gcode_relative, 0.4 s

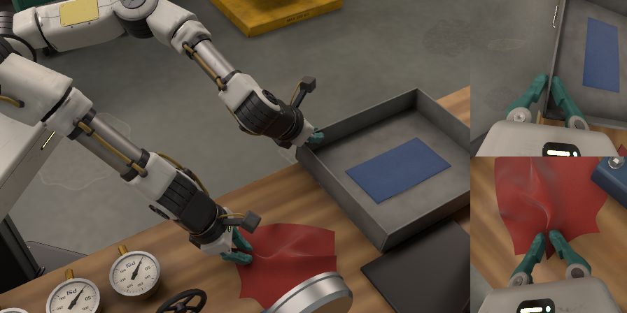R 606 -45 17, 57 11 -82, 20 -98 1, 4. L 681 247 51, 52 53 -67, 71 -70 0, 3. Camera 710 -485 757, -18 65 -73, 96 26 0

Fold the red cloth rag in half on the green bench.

T1 G91 G1 X17.4 Y12.2 Z-0.3 A-0.4 B0.1 C-9.3 S0.0
T2 G91 G1 X-0.2 Y-0.2 Z0.2 A0.0 B0.0 C0.0 S0.0
